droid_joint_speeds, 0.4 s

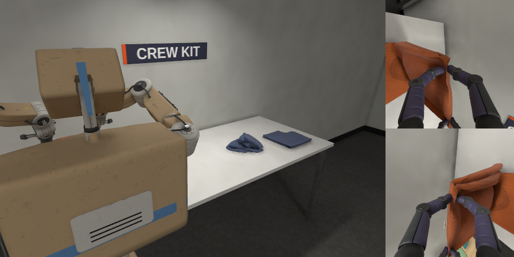R joints 114 2 -121 76 -52 -23 -16, 641 -99 1149, 82 1 -58, -58 -1 -82, 1, tips 0 -1 144, 0 17 145. L joints 115 2 -121 77 -54 -23 -13, 638 101 1151, 81 1 -58, 58 1 81, 2, tips 0 2 145, 0 -17 144. Torso joints 585. Base. Camera -599 102 1633, 77 -52 -37, -56 -83 1

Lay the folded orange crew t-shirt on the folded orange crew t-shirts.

[0.00, 0.06, 0.07, 0.29, -0.16, -0.04, 0.19, 1.00, 0.000, 0.000, 0.000, 0.000, 0.000, 0.000, 0.00, 0.05, 0.06, 0.27, -0.17, -0.03, 0.19, 1.00, 0.000, 0.000, 0.000, 0.000, 0.000, 0.000, 0.000, 0.000, 0.000, 0.000]
